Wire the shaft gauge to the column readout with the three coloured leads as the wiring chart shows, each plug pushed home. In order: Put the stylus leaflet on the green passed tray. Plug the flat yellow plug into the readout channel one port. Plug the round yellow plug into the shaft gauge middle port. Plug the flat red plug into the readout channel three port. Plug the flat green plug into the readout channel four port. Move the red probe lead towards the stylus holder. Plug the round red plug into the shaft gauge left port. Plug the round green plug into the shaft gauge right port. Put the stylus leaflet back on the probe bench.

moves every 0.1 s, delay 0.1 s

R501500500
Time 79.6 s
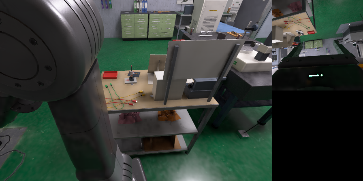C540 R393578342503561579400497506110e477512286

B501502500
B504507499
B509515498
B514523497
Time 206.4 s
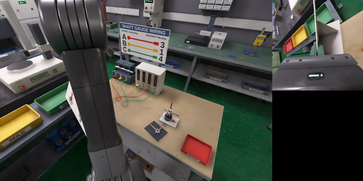C540 R423606409432571517566550556003e472517318

R537500474499488500500
R538500474499493500500
R534503477
R528506481499499500500
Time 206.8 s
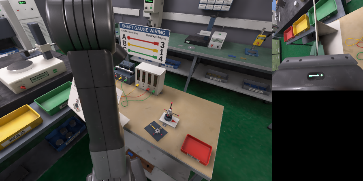C540 R438606399429571507556550566003e477516316

R519511486
R511514491
R505513495
R502508498
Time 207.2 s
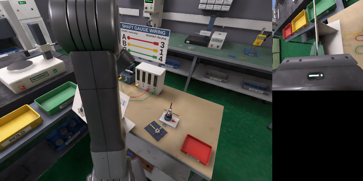C540 R445611394429571506556550566003e479515314

hold
hold
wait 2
R500500499
R499500498
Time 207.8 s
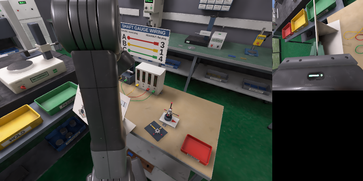C540 R445613394430571506556550566003e479516315

hold
hold
hold
R500499499
R500501499
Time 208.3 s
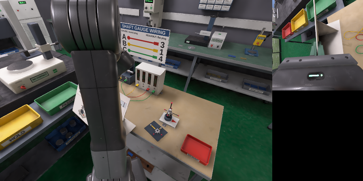C540 R445613394430571506556550566003e479516315

R500503499
R500503499
R500503499
R500503499
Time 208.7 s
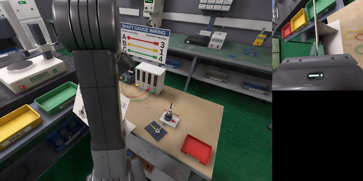C540 R445615394430571506556550566003e479516316

R500499499
hold
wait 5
R501499501499500500500
R502499503
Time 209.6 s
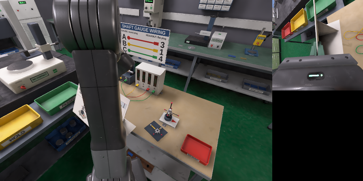C540 R445615394430571506556550566003e479516316

R504499506
R506499508
R507499510
R509499512
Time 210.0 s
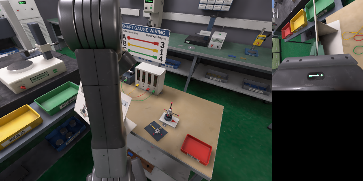C540 R447615398429571505556550566003e480517319

R510499514
R512500516
R512500517
R512500517
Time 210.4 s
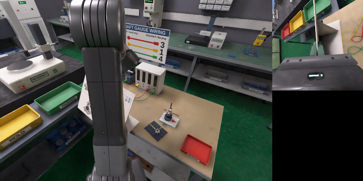C540 R451615404429571505555551566003e481519324

R512500517
R512500517
R512499517
R512499517
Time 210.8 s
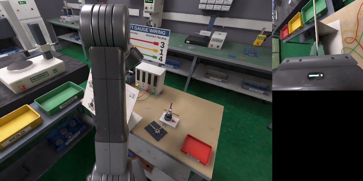C540 R456615412429571505555551566003e483521331

R512500518
R512500517
R512500517
R512500517
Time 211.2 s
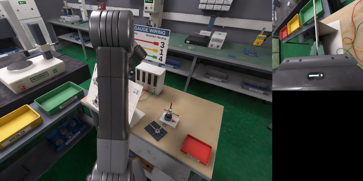C540 R462615420429571505555551566003e485525337

R512500517
R512500517
R511500516
R511500515
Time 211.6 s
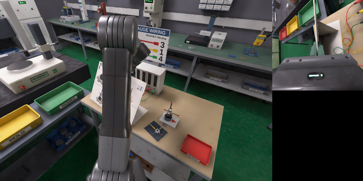C540 R467615428429571505555551566003e487529344

R509500513
R508500511
R506500509
R505500507
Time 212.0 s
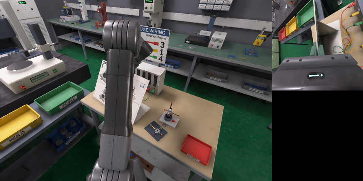C540 R471615434429571505555551566003e489532349

R503500504
R502500502
hold
hold
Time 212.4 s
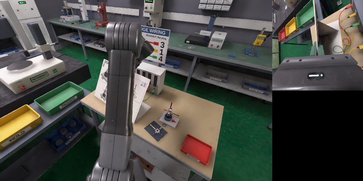C540 R472615436429570505556551566003e490534351

hold
R500499499
hold
hold
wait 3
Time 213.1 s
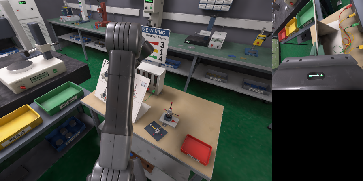C540 R472615436429570505556551566003e490534351

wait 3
R500499499500500500540
R500499499500500500540
R500499499500500500540
R499499499500500500540
R499499499500500500540
R499499498500500500540
R500499498500500500540
R500499499500500500540
R500499499500500500540
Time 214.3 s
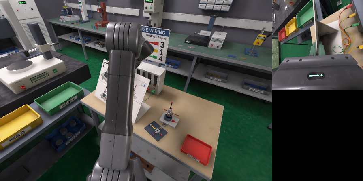C540 R472615436429571505555551566017e490534351

R499499499500500500532
R499499498
hold
R501498498
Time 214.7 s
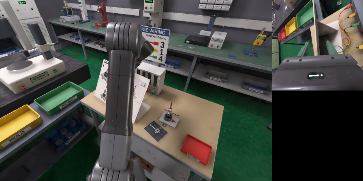C540 R472615436429570505555551566060e490534351

R503495498500500499500
R505490498
R508484498
R510476497
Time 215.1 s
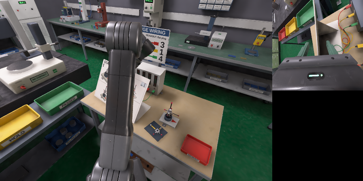C540 R474612436430571505556551566060e491533350

R509469496
R502467490500500500540
R492471481500500500540
R484476474500500500540
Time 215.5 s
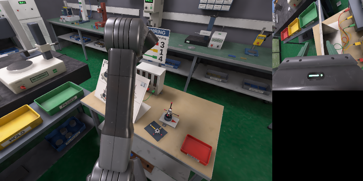C540 R477600433430571505556550566060e491530345

R481479471501500500540
R480481470500500500539
R479482469
R481483472
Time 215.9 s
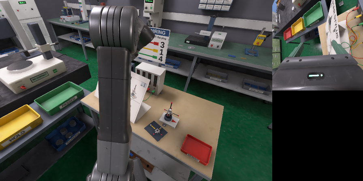C540 R469591421430571506556550566100e487522332

R485485476
R489489481
R492492486
R494495491
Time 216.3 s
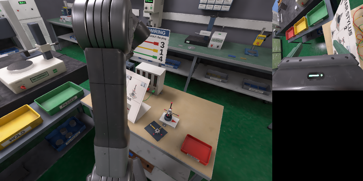C540 R463586412430571506556550566109e484518321

hold
hold
hold
hold
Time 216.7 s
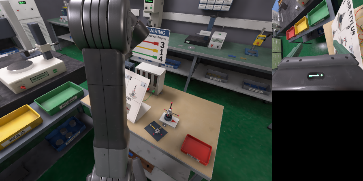C540 R462585411430571505556550566109e484517319

hold
hold
hold
hold
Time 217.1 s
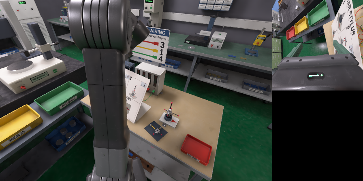C540 R462585411430571505556550566109e484517319

hold
hold
hold
hold
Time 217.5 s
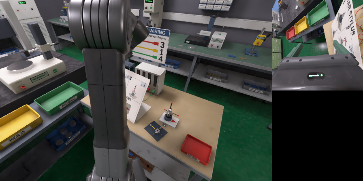C540 R462585411430571505556550566109e484517319

done
